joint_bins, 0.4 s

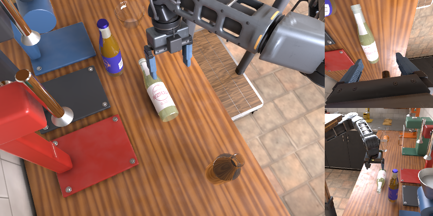R joints 40 106 90 114 85 100 26, 347 -479 134, 32 -2 -95, -1 100 -3, 94. Torso joints 284. Camera 668 -671 706, -35 19 -92, 42 91 3

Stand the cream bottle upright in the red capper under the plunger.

156 123 153 98 143 135 132 255 128
